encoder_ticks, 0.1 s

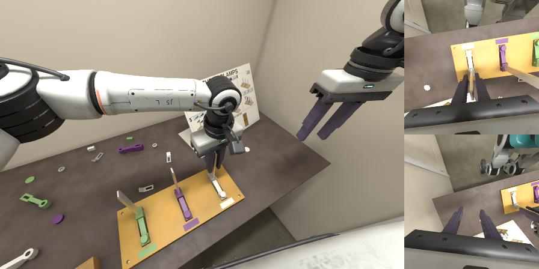R joints 113 80 -88 120 -74 109 -129, 339 -370 1068, 0 0 -100, 15 99 0, 50. L joints 99 -6 -99 84 -79 81 -76, 378 -108 938, 0 0 -100, -26 97 0, 21. Torso joints 370. Base. Camera 149 -18 1340, 68 -15 -72, -22 -97 0
3329,2962,1050,3409,1203,3290,575,50,3178,1975,919,3003,1144,2972,1179,21,370,0,0,2048

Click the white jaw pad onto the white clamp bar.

3322,2955,1047,3404,1197,3282,573,50,3184,1976,925,3001,1149,2978,1177,21,370,0,0,2048
